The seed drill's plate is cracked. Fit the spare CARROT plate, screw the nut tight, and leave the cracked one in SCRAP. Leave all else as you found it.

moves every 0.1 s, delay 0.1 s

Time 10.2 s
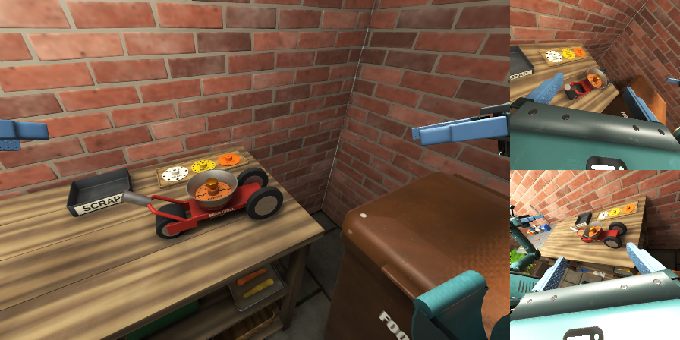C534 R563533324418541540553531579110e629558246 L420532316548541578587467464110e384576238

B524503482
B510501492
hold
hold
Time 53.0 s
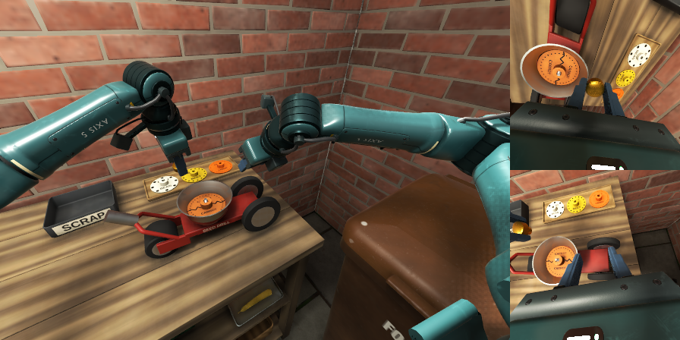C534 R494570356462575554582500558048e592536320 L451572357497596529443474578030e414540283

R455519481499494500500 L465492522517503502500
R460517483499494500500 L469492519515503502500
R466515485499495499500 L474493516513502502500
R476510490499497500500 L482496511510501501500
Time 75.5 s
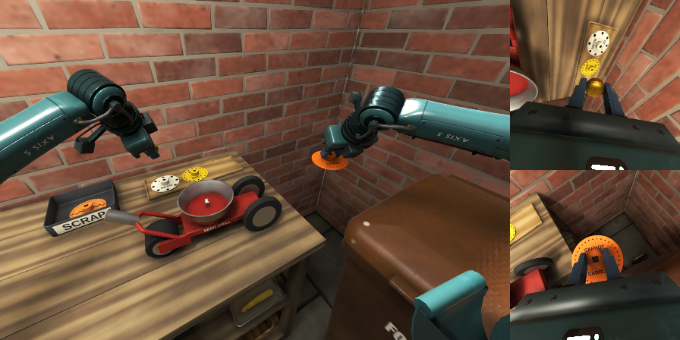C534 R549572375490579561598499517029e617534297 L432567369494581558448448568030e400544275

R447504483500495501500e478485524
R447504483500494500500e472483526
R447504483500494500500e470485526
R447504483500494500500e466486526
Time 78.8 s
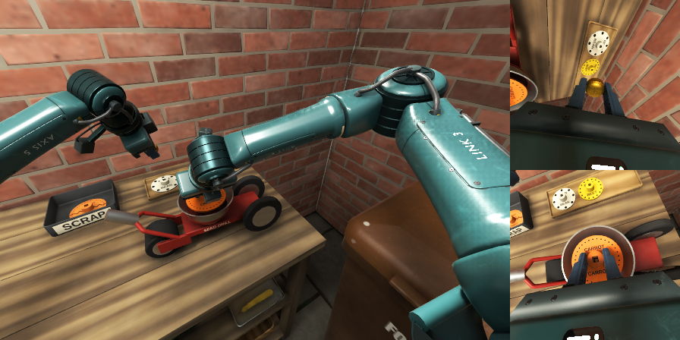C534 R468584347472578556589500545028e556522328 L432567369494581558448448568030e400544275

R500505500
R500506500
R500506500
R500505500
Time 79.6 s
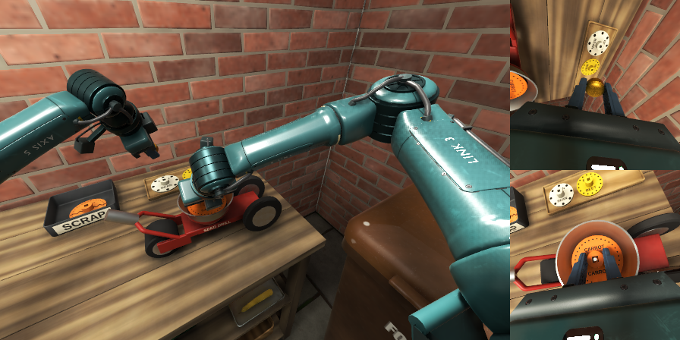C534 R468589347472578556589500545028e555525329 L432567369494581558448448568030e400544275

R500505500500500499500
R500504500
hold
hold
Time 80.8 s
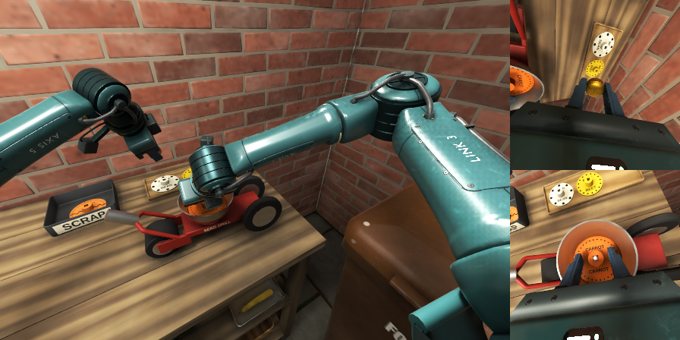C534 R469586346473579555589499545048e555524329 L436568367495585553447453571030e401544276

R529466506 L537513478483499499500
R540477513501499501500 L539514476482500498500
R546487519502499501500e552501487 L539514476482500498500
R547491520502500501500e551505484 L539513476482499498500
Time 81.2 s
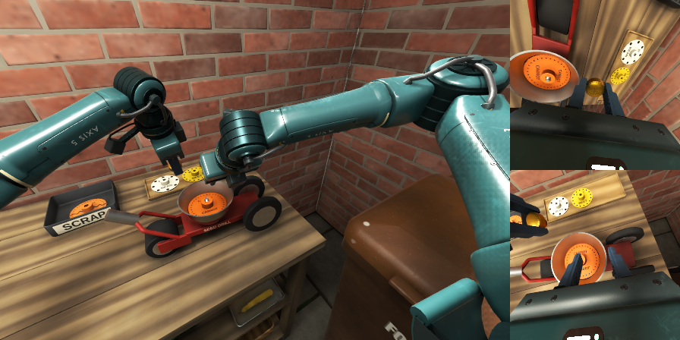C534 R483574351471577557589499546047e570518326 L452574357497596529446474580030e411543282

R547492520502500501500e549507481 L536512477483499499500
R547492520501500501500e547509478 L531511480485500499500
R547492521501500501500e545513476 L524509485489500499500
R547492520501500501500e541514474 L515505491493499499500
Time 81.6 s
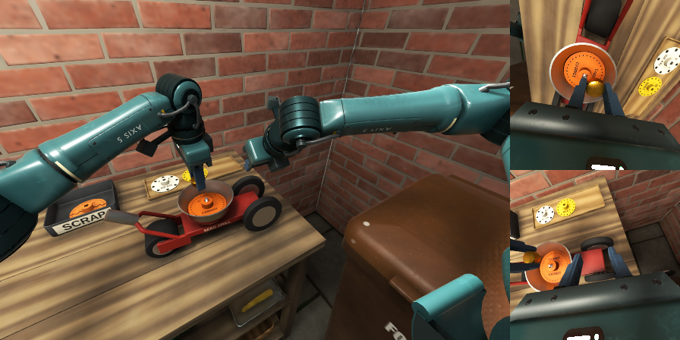C534 R503570360470575558589500546047e592521317 L467579348499600506446495584030e423543287

R545492519502500501500e535513474 L508503495496500499500
R539493517502500501500 L504501497498500499500
R529495513
R518497508
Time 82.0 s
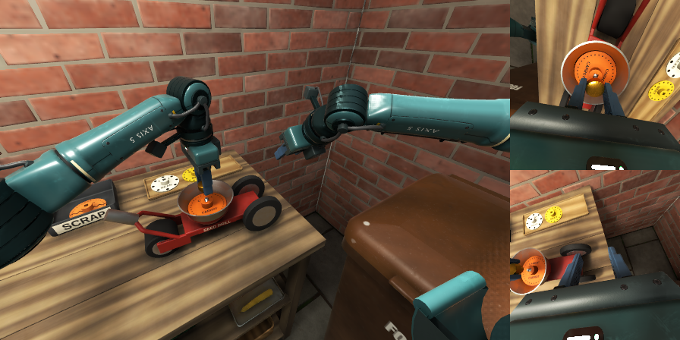C534 R521566368468573560589500546047e608527307 L470580346500600500445500584030e426544288

R510498505
R505499503500500500500
R503500501
R501500500
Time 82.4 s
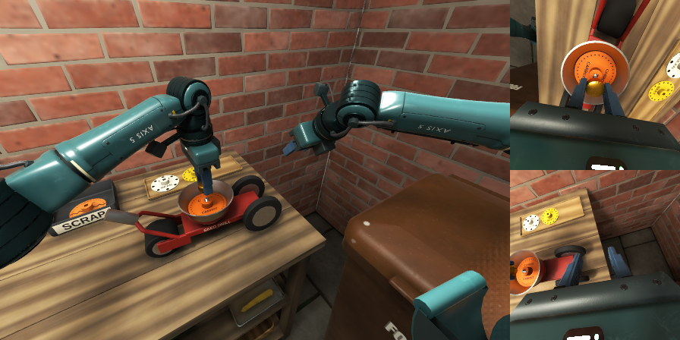C534 R525566370468573560589500546047e611529304 L470580346500600500445500583030e427544288

hold
L500500500
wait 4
L499505500
L499511500499500501500
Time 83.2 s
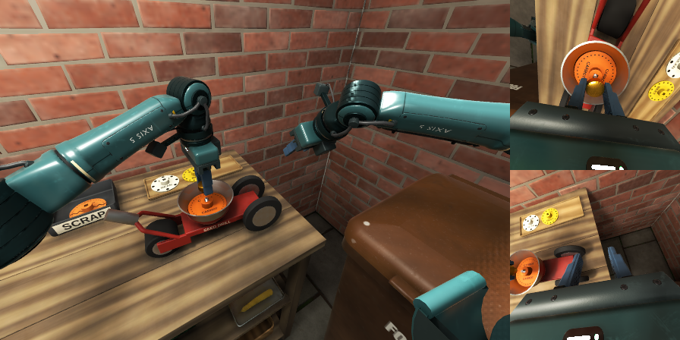C534 R526565370468573560589500546047e611529303 L470580346500600500445500583030e426544288

L499512500
L500509500
L500507500
L500506500
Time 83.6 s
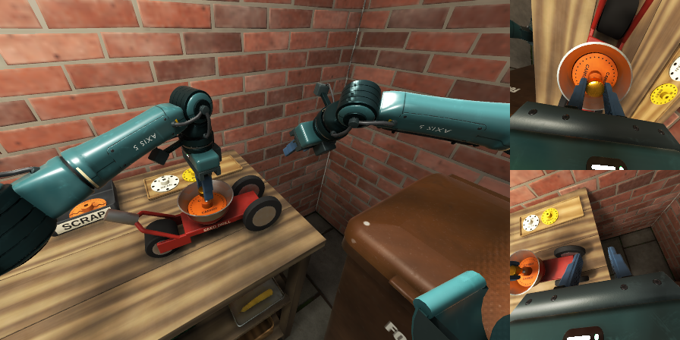C534 R526566370468573560589500546047e611529303 L470585346499600499445500583030e426546288

L500504500
hold
L500503500
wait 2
L500503500500505500500
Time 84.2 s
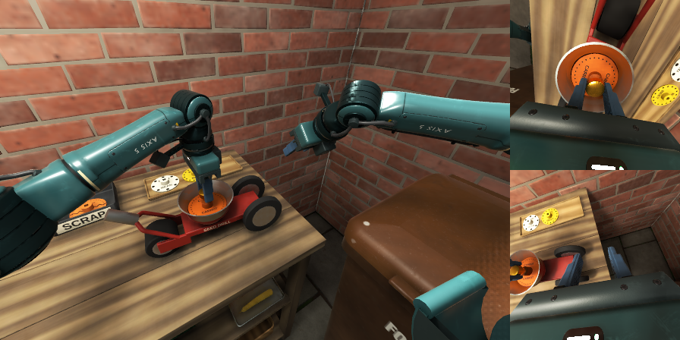C534 R526565370468573560589500546047e611529304 L470586346500600499445500583030e426546288

L500503500500513500500
L500503500500529500500
L500503500499545500500
L500503500499553501500
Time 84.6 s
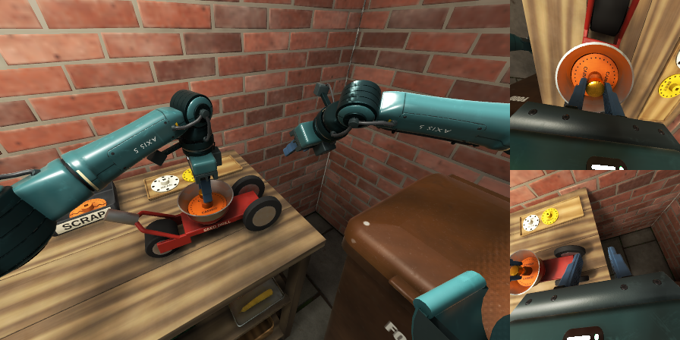C534 R526566370468573560589500546047e611529304 L470586346500600500465500594030e426546288

L500503500499555501500
L500503500499555501500
L500503500498555501500
L500503500498555501500
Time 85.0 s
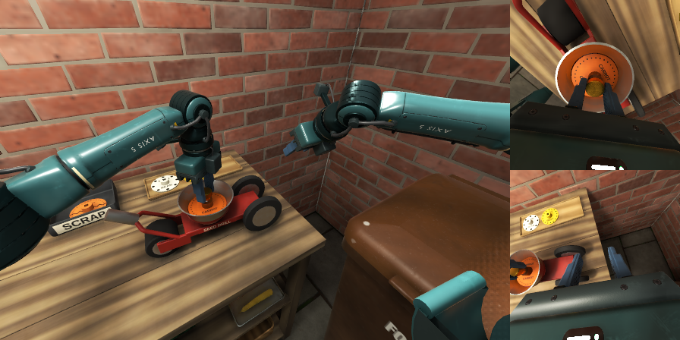C534 R526565370468573560589500546047e611529304 L470586346500600501543499590030e425544288

L500503500498555501500
L500503500498555502500
L500503500499555502500
L500503500499555502500
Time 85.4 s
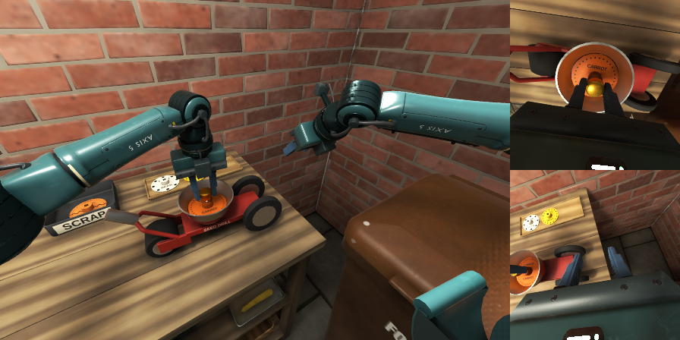C534 R526565370468573560589500546047e611529304 L470586346501600500595499531030e424543287

L500503500499556502500
L500503500499555502500
L500503500499555502500
L500503500500555502500
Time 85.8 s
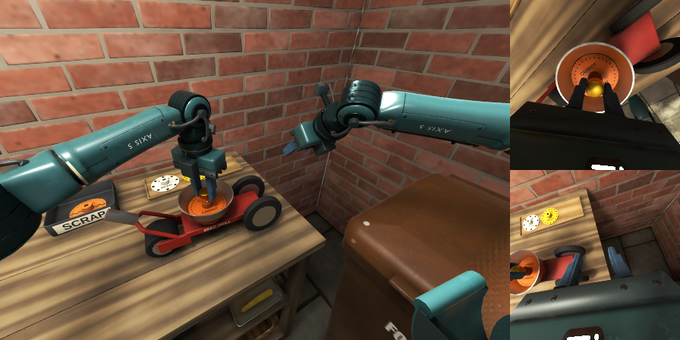C534 R526565370468573560589500546047e611529304 L470586346501600500587499451030e424542287

L500502500500555502500
L500502500500555502500
L500501500500556501500
L500501500500556501500
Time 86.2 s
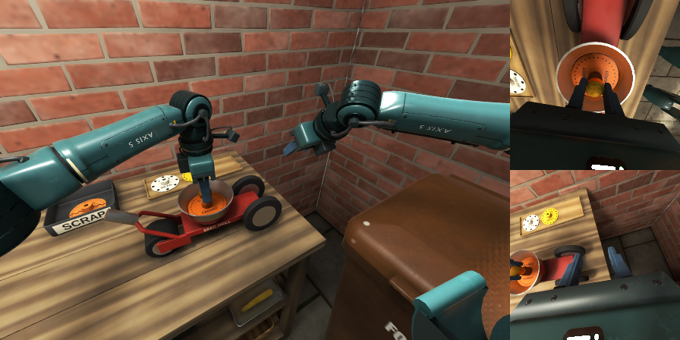C534 R526565370468573560589500546047e611529304 L470586346500600499524499403030e425540287

L500500500500555501500
L500500500499554501500
L500499500499554501500
L500499500499555501500
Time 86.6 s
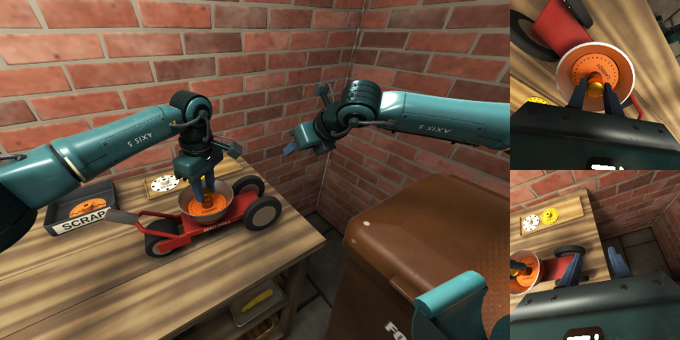C534 R526565370468573560589500546047e611529304 L470586346500600500445500416030e424540287

L500498500499555501500e502502501
L500498500499554502500
L500498500499554502500
L500497500499555502500
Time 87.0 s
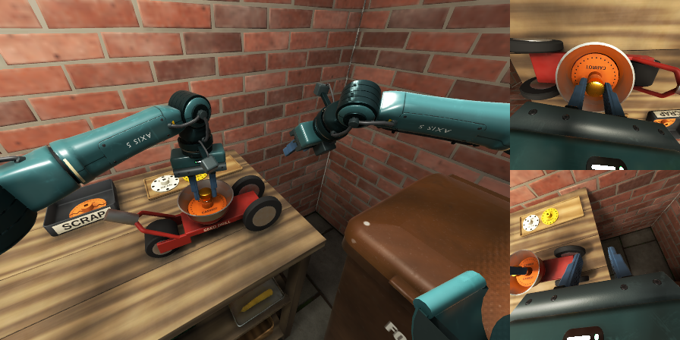C534 R526565370468573560589500546047e611529303 L470586346501600500401501483030e424540287

L500497500499551502500
L500497500500532502500
hold
L500497500501502501500
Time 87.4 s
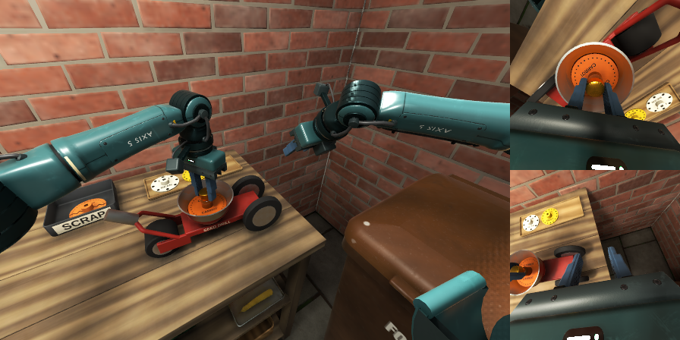C534 R526566370468573560589500546047e611529303 L470586346500600499413501548030e424539287

hold
hold
L500499500500500500500
hold
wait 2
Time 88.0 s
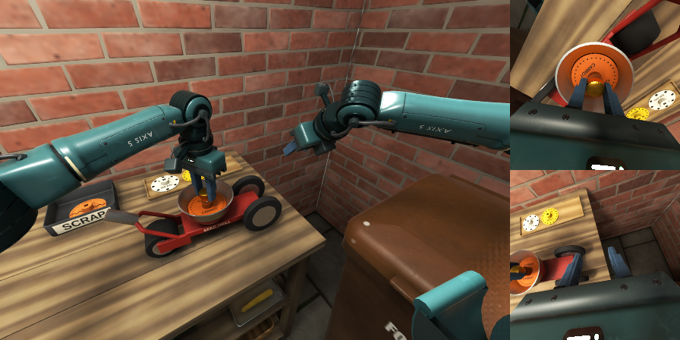C534 R526566370468573560589500546047e611529303 L470586346500600499413501550030e424539287

hold
L500500500
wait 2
L500499500500498500510
L500499500501491501509
L500498500501481501500
L499499500500466500500
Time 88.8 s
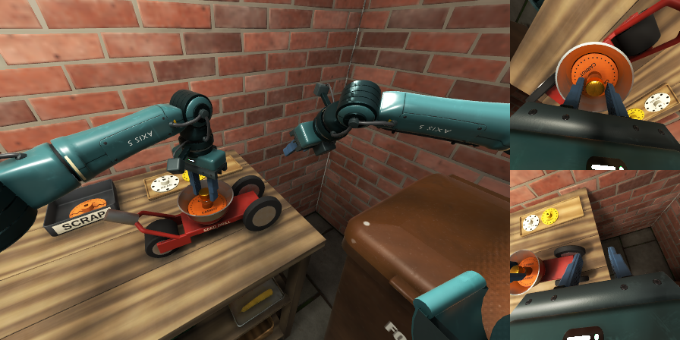C534 R526566370468573560589500546047e611529304 L470586346500600500409500541039e424539287

L499500500500452499500
L500501500501447499500
L500501500501446500500
L500501500501445500500
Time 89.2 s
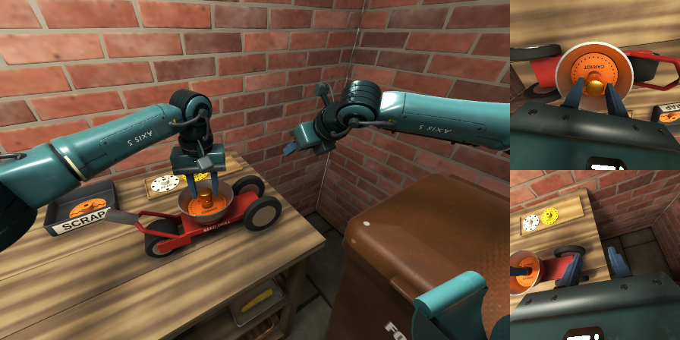C534 R526566370468573560589500546047e611529304 L470586346500600500404500473039e424539287

L500501500501446499500
L500501500501446499500
L500501500501446499500
L501500500501446500500
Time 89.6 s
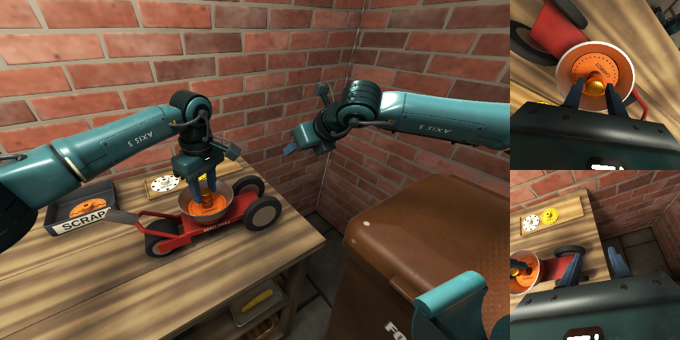C534 R526566370468573560589500546047e611529304 L470586346500600500454500411039e424540287

L500500500501446500500
L500500500501445499500
L500500500501445499500e500506501
L500500500501445499500
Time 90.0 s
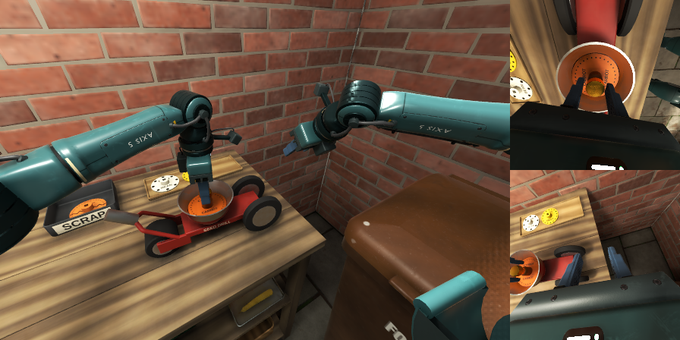C534 R526566370468573560589500546047e611529304 L470586346500600500534500406039e424540287

L500501499500446500500
L500500499500446500500
L500500500501446499500
L500500500501446499500
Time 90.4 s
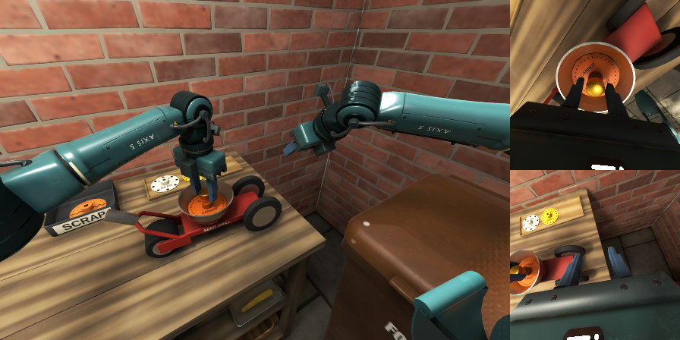C534 R526566370468573560589500546047e611529304 L470587346500600499592500460039e425542287

L500500500501446500500
L500500500501446500500
L500500500501446500500
L500500500501445499500
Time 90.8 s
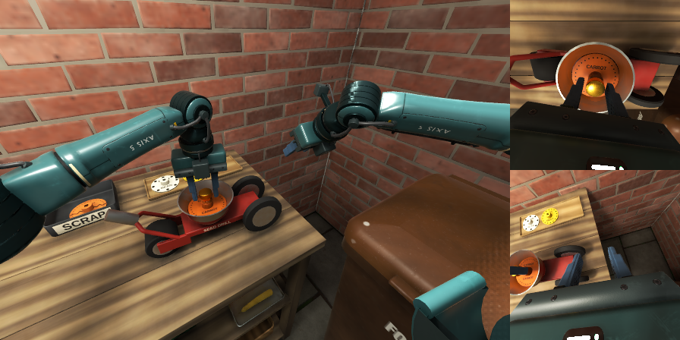C534 R526566370468573560589500546047e611529304 L470587346500600500592500539039e425543287

L501500500501446499500
L500500500500446499500
L500500500500446500500
L500500500501445500500
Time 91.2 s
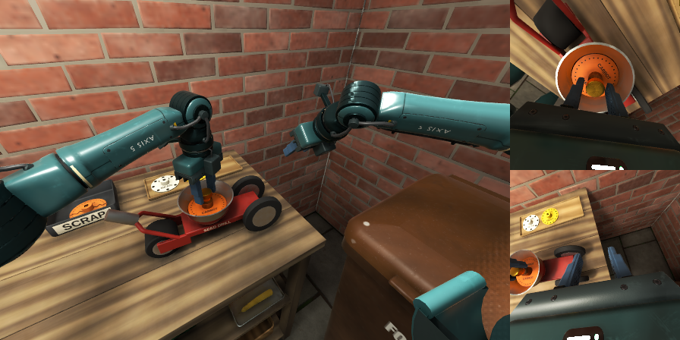C534 R526566370468573560589500546047e611529304 L470587346500600500534500594039e425544287

L500500500501445500500e502507500
L500500500501446499500
L500500500501450499500
L500500500500468500500
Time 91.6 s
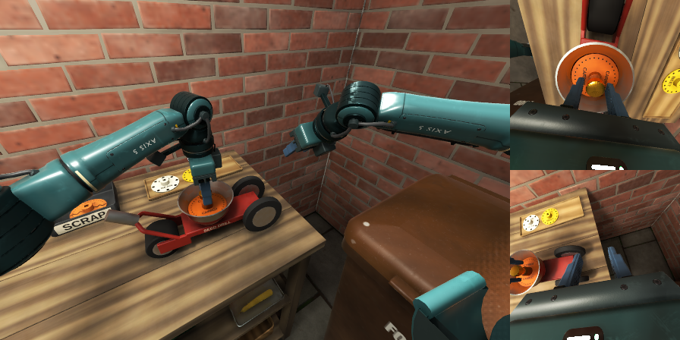C534 R526566370468573560589500546047e611529304 L470587346500600500455500589039e426546287

hold
L500500500
hold
L500500500500501500461
L500500500500505500500
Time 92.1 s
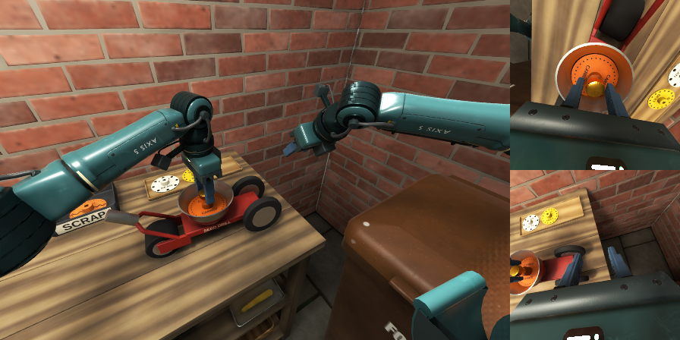C534 R526566370468573560589500546047e611529304 L470587346500600499439500580039e426546288

L500500500500512500500
L500500500500529500500
L500500500499546500500
L500500500499553500500
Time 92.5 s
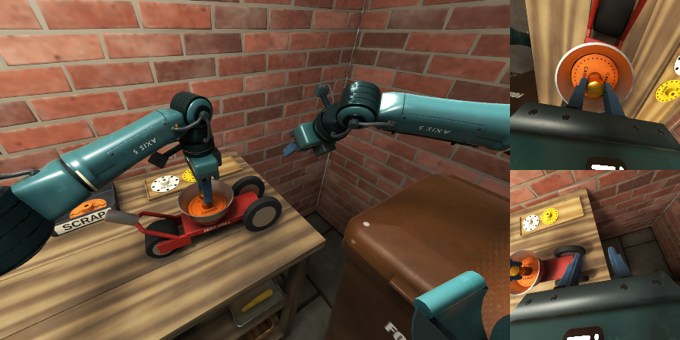C534 R526566370468573560589500546047e611529304 L470587346500600500459500591030e426546288

L500500500499555501500
L500500500499555501500
L500500500499555501500
L500500500498555501500
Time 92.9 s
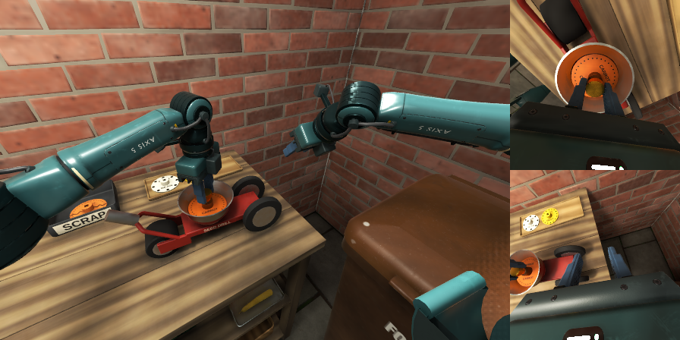C534 R526566370468573560589500546047e611529304 L470587346500600501538500593030e425544287

L500500500498556501500
L500500499498556502500
L500500499499555502500
L500500500499555502500
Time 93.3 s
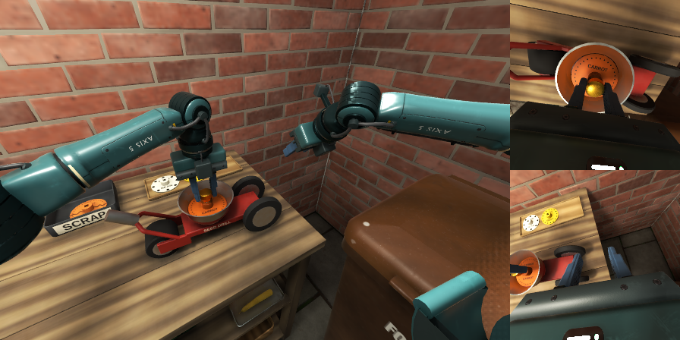C534 R526566370468573560589500546047e611529303 L470587346501600500594499535030e424543287

L500500500499555502500
L499500500499555502500
L499500500500556502500
L499500500500555502500
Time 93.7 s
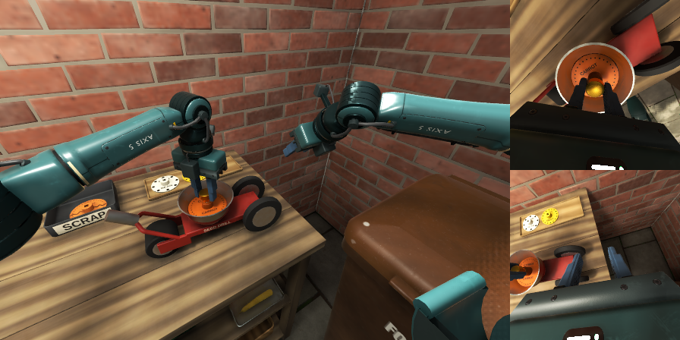C534 R526566370468573560589500546047e611529303 L470587346501600499589499454030e424542287

L499500500500555502500e500502500
L499500500500555501500
L499500500500555501500
L499500500500556501500
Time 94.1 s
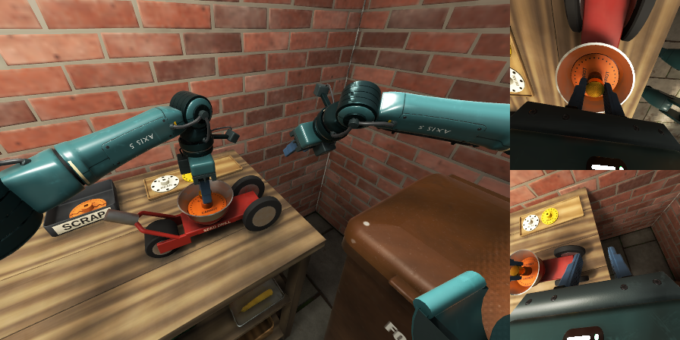C534 R526566370468573560589500546047e611529303 L470587346500600499527499404030e424541287

L499500500500555501500
L499500500499555501500
L499500500499555501500
L499500500499555501500
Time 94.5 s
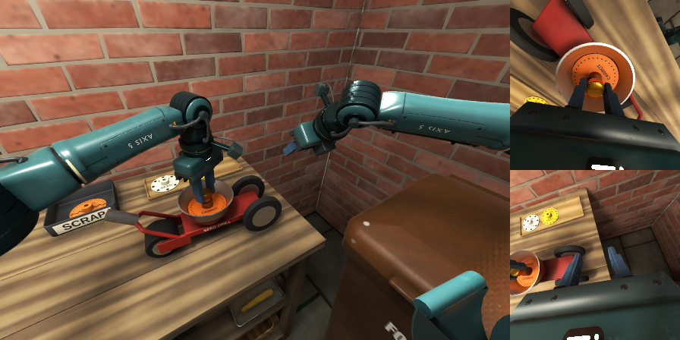C534 R526566370468573560589500546047e611529304 L470587346500600500446500416030e424540287

L499500500499555501500
L499500500499555502500
L499500500499555502500
L499500500499555502500
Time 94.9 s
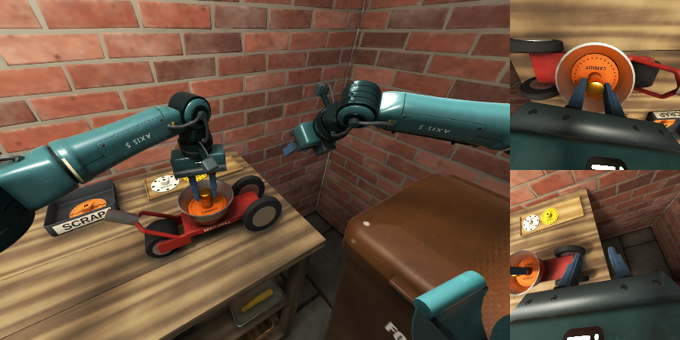C534 R526566370468573560589500546047e611529304 L470587346501600500402501482030e423540287

L499500500499551502500
L499500500500532502500
hold
L500500500501502502500
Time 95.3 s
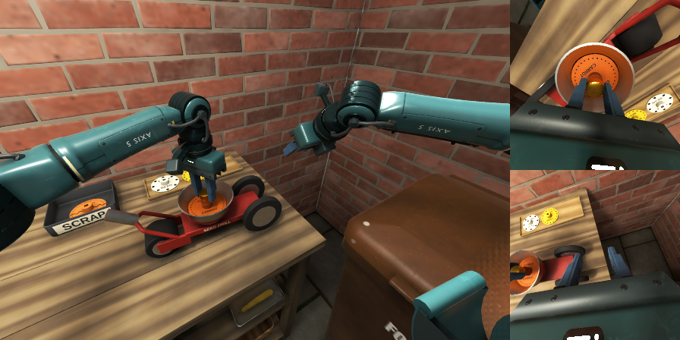C534 R526566370468573560589500546047e611529303 L470587346501600499412502548030e424539287

hold
L499500500501499502510
L499500500501491501509
L500500500501480501500
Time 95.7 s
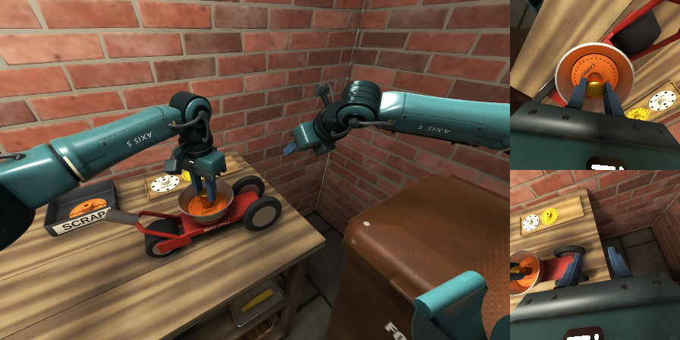C534 R526566370468573560589500546047e611529303 L470587346500600499413501549035e424539287

L501500500500465500500
L501500500500453500500
L500500500501448500500
L500500500501446500500e499504499
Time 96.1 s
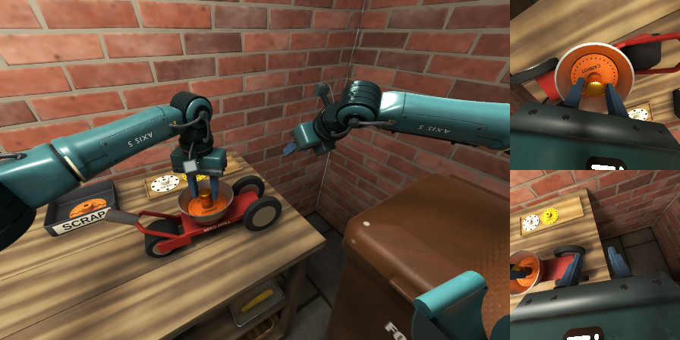C534 R526566370468573560589500546047e611529304 L470587346500600499400500503039e424539287

L500500500501446499500
L500500500501446499500
L500500500501445499500
L500500500501446499500
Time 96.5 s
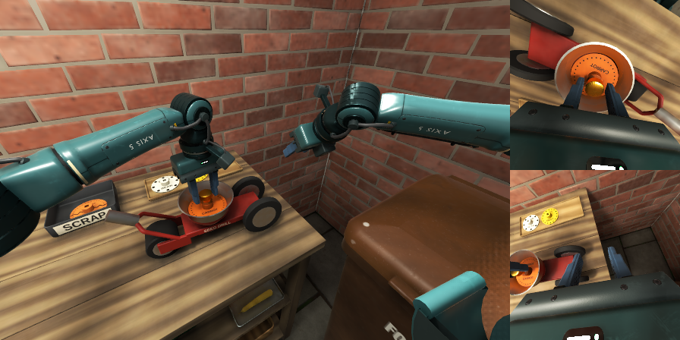C534 R526566370468573560589500546047e611529304 L470587346500600500429499429039e424541287

L500500500501446500500
L500500500501446500500
L500500500501446499500
L500500500501445499500
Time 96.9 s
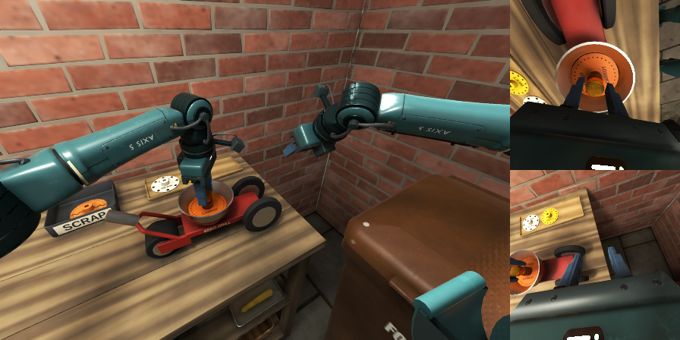C534 R526566370468573560589500546047e611529303 L470587346499600500503500400039e424541287

L500500500501445499500
L500500500501446500500
L500500500500446500500
L500500500501446499500
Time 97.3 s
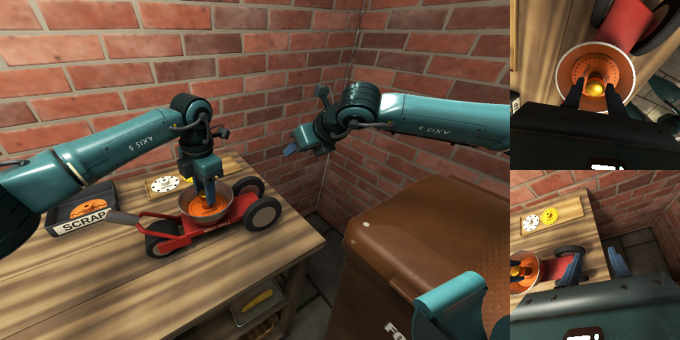C534 R526566370468573560589500546047e611529304 L470587346500600500575500434039e424542287

L500500500501446499500e501505501
L500500500501446499500
L501500500500446500500
L500500500501445500500
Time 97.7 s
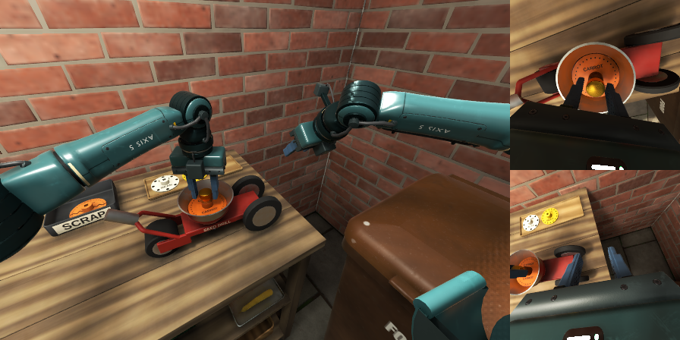C534 R526565370468573560589500546047e611529303 L470587346500600500600500509039e424542287

L500500500501445500500
L500500500501446499500
L500500500501446499500
L500500500501446499500
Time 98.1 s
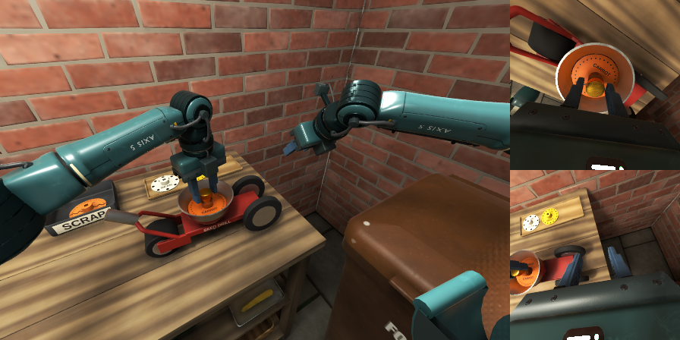C534 R526565370468573560589500546047e611529304 L470586346500600500561500579039e425543287

L500500500500446500500
L500500500500446500500e503506500
L500500500501446499500
L500501500501449499500
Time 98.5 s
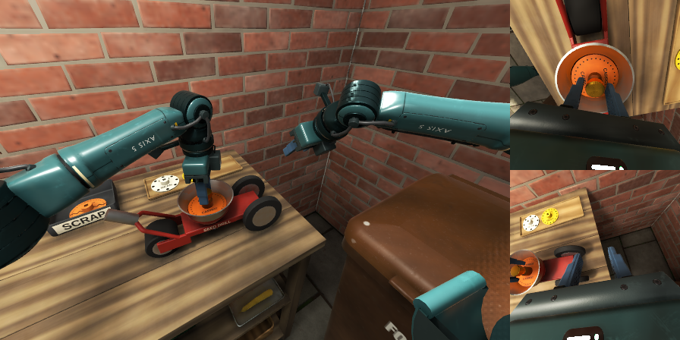C534 R526566370468573560589500546047e611529304 L470587346499600500484500599039e425545288

L500500500500468500500
hold
L500500500500498500500
hold
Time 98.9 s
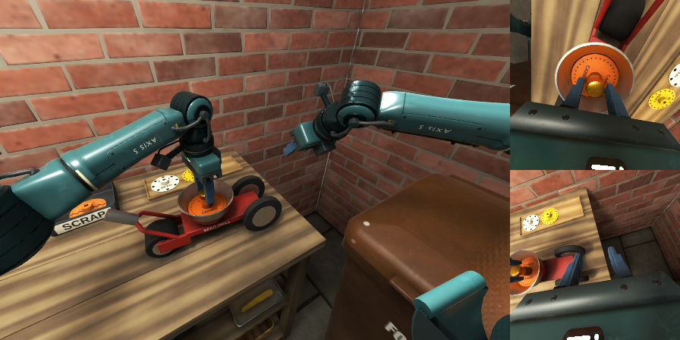C534 R526566370468573560589500546047e611529303 L470587346500600499440500580039e426546288

hold
L500500500500505500460
L500500500500513500500
L500500500500530500500
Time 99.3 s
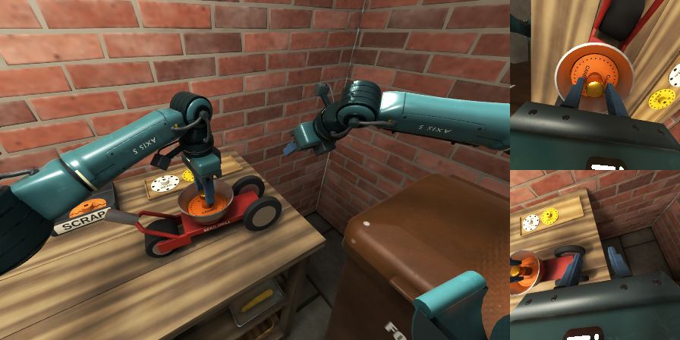C534 R526566370468573560589500546047e611529304 L470587346500600500441500581038e426546288

L500500500499546501500
L500500500499553501500
L500500500499555500500
L500500500499555500500
